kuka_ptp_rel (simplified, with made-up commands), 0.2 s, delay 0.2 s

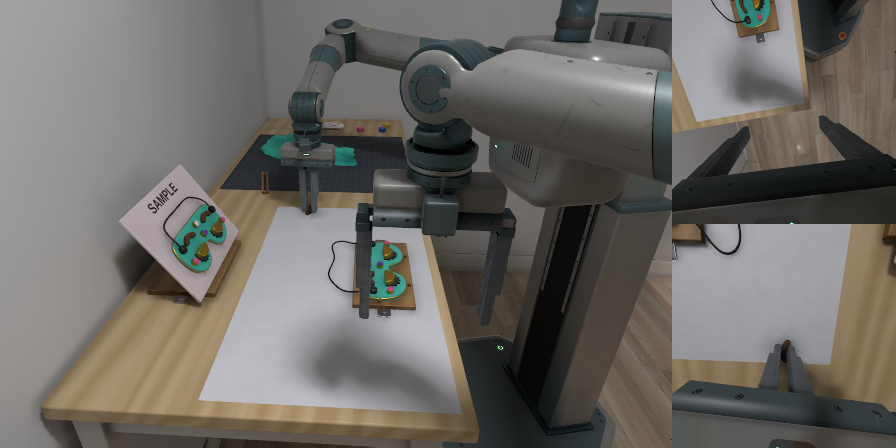R joints 102 44 -116 116 -90 70 -1, 535 -225 14, 0 0 -100, 95 -31 0, 12. L joints 125 74 -113 121 -77 94 -57, 457 424 183, 0 0 -100, -97 24 0, 128. Torso joints 621. Base. Camera 621 823 516, -13 -88 -47, -99 15 0

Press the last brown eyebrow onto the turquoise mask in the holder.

R: PTP_REL {A1 0.56, A2 0.18, A3 0.29, A4 0.21, A5 0.60, A6 0.48, A7 -0.14}
R: GRIP(0.0)
